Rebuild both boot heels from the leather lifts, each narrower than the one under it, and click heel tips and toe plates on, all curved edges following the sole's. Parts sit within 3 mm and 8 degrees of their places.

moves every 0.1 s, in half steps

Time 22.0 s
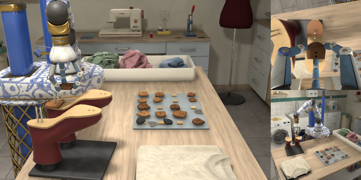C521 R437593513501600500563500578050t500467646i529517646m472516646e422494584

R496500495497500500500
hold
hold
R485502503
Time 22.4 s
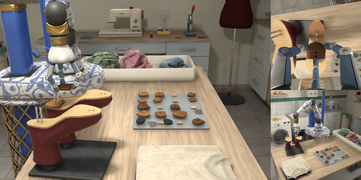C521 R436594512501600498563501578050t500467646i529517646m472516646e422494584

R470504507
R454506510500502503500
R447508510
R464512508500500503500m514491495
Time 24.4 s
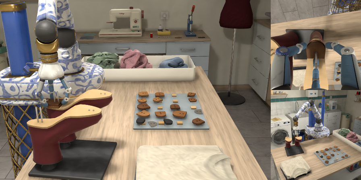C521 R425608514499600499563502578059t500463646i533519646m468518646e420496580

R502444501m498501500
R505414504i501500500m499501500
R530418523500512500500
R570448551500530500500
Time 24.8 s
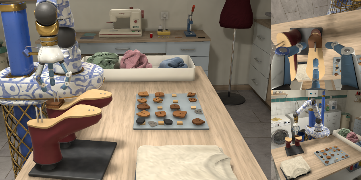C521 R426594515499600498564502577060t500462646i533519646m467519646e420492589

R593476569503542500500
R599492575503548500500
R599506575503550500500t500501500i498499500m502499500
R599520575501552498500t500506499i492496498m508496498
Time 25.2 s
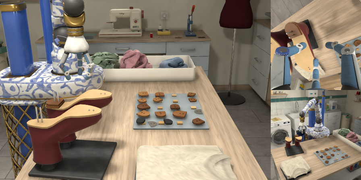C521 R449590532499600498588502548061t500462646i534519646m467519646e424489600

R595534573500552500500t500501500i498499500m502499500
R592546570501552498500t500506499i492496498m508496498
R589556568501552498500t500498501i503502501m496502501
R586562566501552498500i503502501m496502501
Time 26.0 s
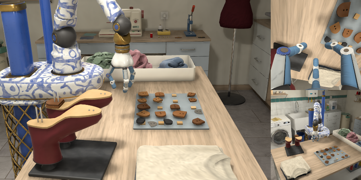C521 R488615561499600499596501471058t500463647i532519646m468519646e442494594

R577580561500552497500
R575584557500552497500
R564582549500546500500
R549578538500536500500
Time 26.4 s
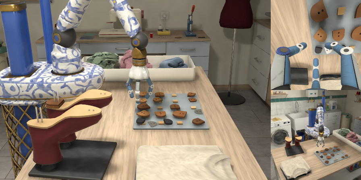C521 R504633573498600500578501437058t500463647i532519646m468519646e462504593

R532564524500522497500
R516544512500510497500
R505524504500504497500
hold
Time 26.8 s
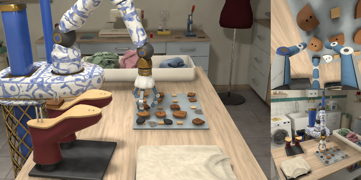C521 R509643577499600500570500429058t500463647i532519646m468519646e471511594

hold
R500502500
R498508499
R497516498500500497500
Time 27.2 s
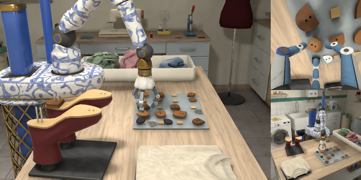C521 R509644577500600500570500429058t500463647i532519646m468519646e471511593

R497528498
R497534500500500497500
R498528499
R500516500t500503500i498499500m502499500
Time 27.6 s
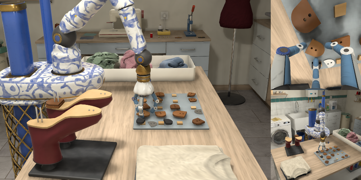C521 R509650577501600499570499429058t500463647i532519646m468519646e474515591

R500508500t500505500i496498500m504498500
R500504500
Rt500505500i496498500m504498500
Rt500504500i496498500m504498500
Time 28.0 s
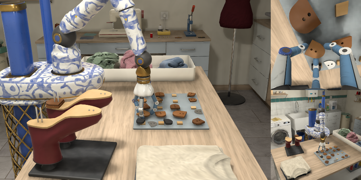C521 R509651577502600499570498429049t500468647i528517647m472517647e475516591

Rt500502499i497498499m503498499
Rt500507498i491494497m509494497
R500498500t500512496i485491494m515491494
R500484500t500513496i484491494m516491494
R497466498500502500500
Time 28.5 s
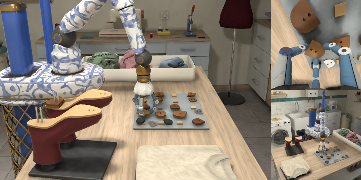C521 R509649576502600499570498429046t500469646i527516646m473516646e474515591

R486440492500514500500
R477422485500528500500
R461420478500542500500
R453428472502554501500
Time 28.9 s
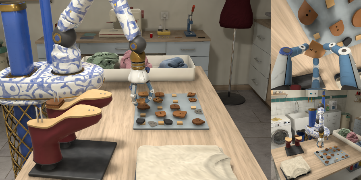C521 R502633573502600499550498413046t500469646i527516646m473516646e463504595

R448434466502558501500
R445438463500558503500
R441442462500558503500
R441444462500558503500
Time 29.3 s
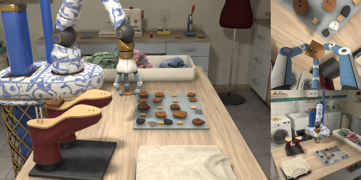C521 R489619565502600499507499400046t500469646i527516646m473516646e450496600

R440446459500558503500
R439448458500558503500
R436450459500558503500
R436450459499558502500
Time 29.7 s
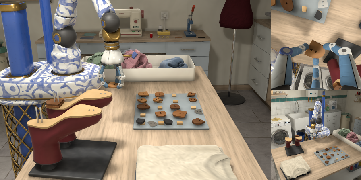C521 R475608556501600499463500407046t500469646i527516646m473516646e439491603

R436452456499558502500
R434454455500558503500
R434458455500558503500
R434460455499558502500
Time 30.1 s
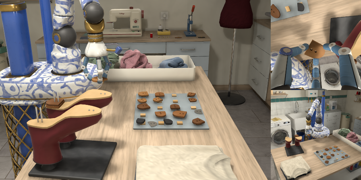C521 R460598546501600499426500432046t500469646i527516646m473516646e430488606

R430464454499558502500
R428470453500558503500
R428478450500558503500
R426488451498558503500
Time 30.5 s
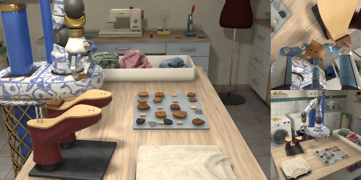C521 R446592537500600499406500466046t500469646i527516646m473516646e427488605

R426498451498556503500
R426506451499554502500
R430510454499548502500
R438508460499536502500
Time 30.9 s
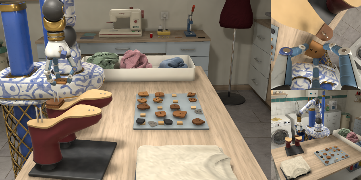C521 R430593526499600499400499507046t500469646i527516646m473516646e429490598

R455506470497520500500
R473504482497508500500
R488500493
hold
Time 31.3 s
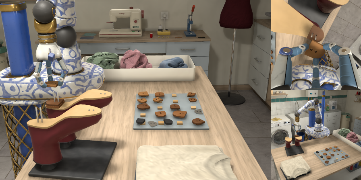C521 R422593522499600498401499516046t500469646i527516646m473516646e431491594

R500500500i486490494
hold
hold
hold
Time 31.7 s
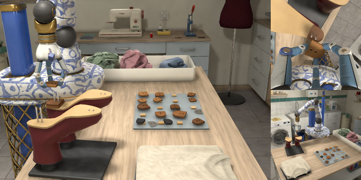C521 R422594522499600498401499516046t500469646i527515646m473516646e431491594

R505502484501500498500
R511506468501502496500
R514512465
R511516473500502497500
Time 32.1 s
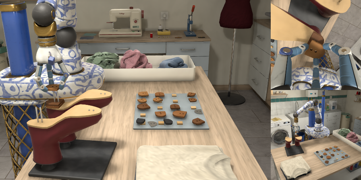C521 R425595516501600498401501517046t500469646i527515646m473516646e434494589

R507516485i485492494m514491494
R502518494498500499500e496504489
R500528500
R499538502
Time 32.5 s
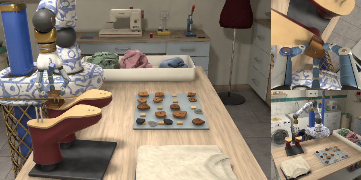C521 R425601515502600498402502517046t500469646i527516646m473515646e434495585

R500538500
R500532500t500509497i489493496m511493496
R500518500t500503499i496498499m504498499
R500506500t500499500i501500500m499500500
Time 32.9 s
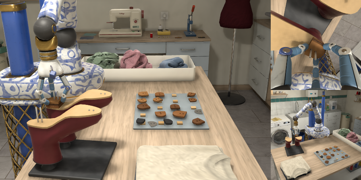C521 R425606514501600498402502517047t500469646i527516646m473515646e436497581

Rt500499500i501501500m499501500
Rt500499500i502501500m499501500
Rt500498500i502501500m498501500
Rt500497500i503502500m497502500
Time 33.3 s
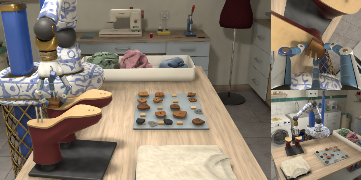C521 R425607515501600498402502517051t500466647i529517646m471517646e436497581

Ri503502500
R500498500i502501500
R500484500t500499500
R502464501t500499500
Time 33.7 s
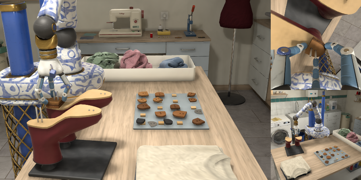C521 R425604515501600498402502517057t500464647i532518646m468518646e436497582

R505434506500498500500i500500501
R517416518500494500500
R541436549502480501500
R566468578502462501500m500500501
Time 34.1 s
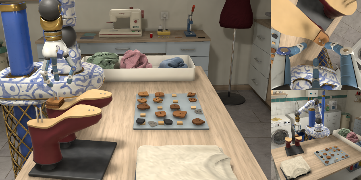C521 R432590522502600498400502506057t500463647i532518647m468518646e431491594

R576488591502448501500
R578496592502442501500t500501500i499499500m501499501
R582502580502440501500t500504499i495497499m504498499
R588506570502440501500t500501500i499500500m501500500
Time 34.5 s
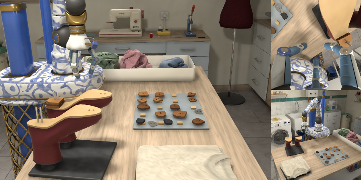C521 R450590541501600498407500463053t500465646i530517646m470517647e424487607

R596516566502440501500
R600524566502438501500
R598530572503438500500i501500500
R595534580501440498500
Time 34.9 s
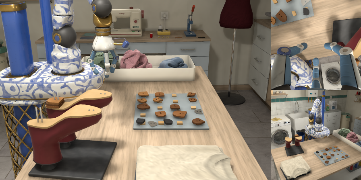C521 R471595556500600498433499425055t500464647i531518647m469518647e428488609

R589536588501440498500
R583540596501438498500
R574542601501438498500
R563542606503440500500
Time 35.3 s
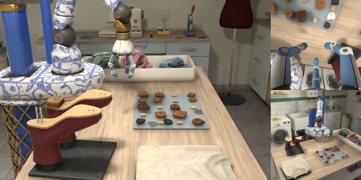C521 R489604577500600498474498403055t500464647i531517647m469518647e435489610

R551542607503440500500
R546542605501440498500
R544542601501440498500
R544542597503438500500
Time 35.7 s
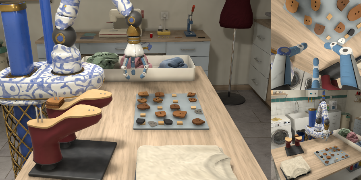C521 R499613599500600498520498402055t500464647i531517647m469518647e444491613

R556544591503438500500
R567546587503440500500
R570548586503440500500
R571550585503438500500
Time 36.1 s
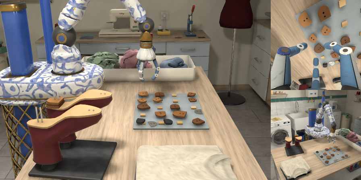C521 R514623618499600499562499421055t500464647i531517647m469518647e459498617

R568556582503440500500
R566560578503442500500e575558514
R556562565502454497500e566558513
R541562552502470497500
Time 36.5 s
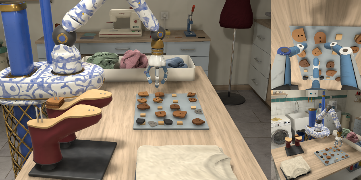C521 R527637634499600499587500450055t500464647i531517647m469518647e476510621

R524548531501484498500
R512534514501494498500
hold
R500504500
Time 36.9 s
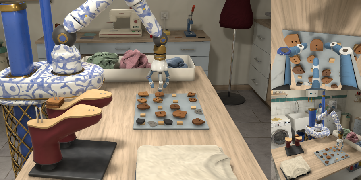C521 R530642637499600499589500454055t500464647i531517647m469518647e481517623

hold
hold
R500510500
R501520498
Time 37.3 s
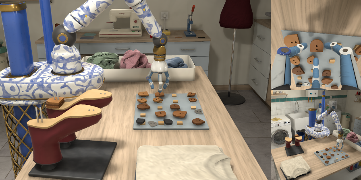C521 R530643637500600500589500454055t500464647i531517647m469518647e482517623

R503530500500500497500
R503536500
R500530500
R500518500t500503500i497499500m503498500
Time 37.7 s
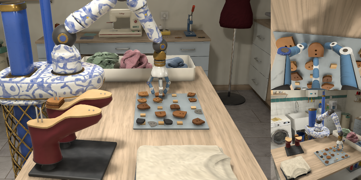C521 R530651637501600499589499454055t500464647i531517647m469518647e485521624

R500510500t500505500i495498500m505497500
Rt500505500
Rt500505500i496497500m505497500
Rt500503499i496497499m504497499
R500500500t500507497i490494496m510494496
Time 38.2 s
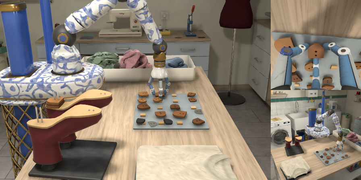C521 R530652637501600499589499454045t500469647i527515647m474515647e486522624

Rt500512495i484491493m516490492
R500496500t500513496i484491493m517490493
R500484500m516491493
R497466498500498500500t500512496
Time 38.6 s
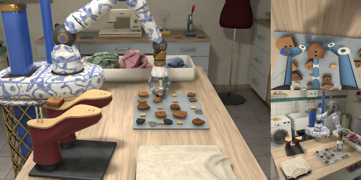C521 R531649637501600499589499455042t500470646i526515646m475515646e485521624

R487440485500494500500
R474418468500490500500
R458416446500482500500
R446424429499474502500
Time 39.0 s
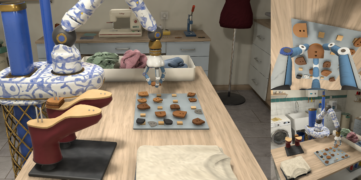C521 R523633628502600499593498465042t500470646i526515646m475515646e474509618

R441432420500470503500
R436438416500470503500
R434446412500470503500
R432450411499470502500
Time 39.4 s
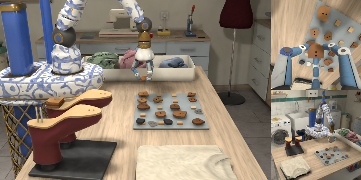C521 R511621612502600500599498484042t500470646i526515646m475515646e457497608

R432452411499470502500
R434452409500470503500
R442454405500470503500
R450456401499470502500
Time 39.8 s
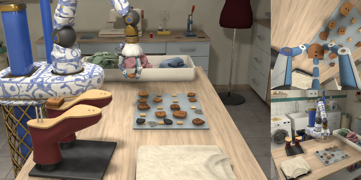C521 R495609589502600500599498510042t500470646i526515646m475515646e440491605

R449456398499470502500
R443456396499470502500
R436456399499470502500
R430458401499470502500
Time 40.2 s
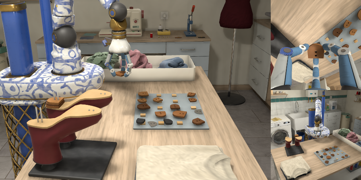C521 R482599566502600500595498532042t500470646i526515646m475515646e430488606

R422460408499470502500
R416464413499470502500
R412470418499470502500
R415478417499470502500
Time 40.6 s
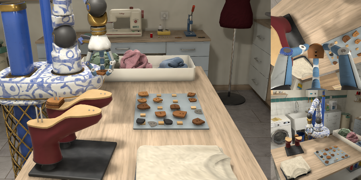C521 R463592548502600500585498553042t500470646i526515646m475515646e424488606

R420490411499470502500
R424500405499470502500
R427508401499470502500
R427510404497472500500
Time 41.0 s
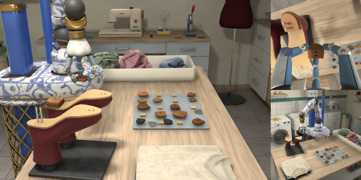C521 R447592527501600500570499571042t500470646i526515646m475515646e424490596

R433510413497480500500
R445510428497486500500e488518446
R462508448
R476504469499498502500
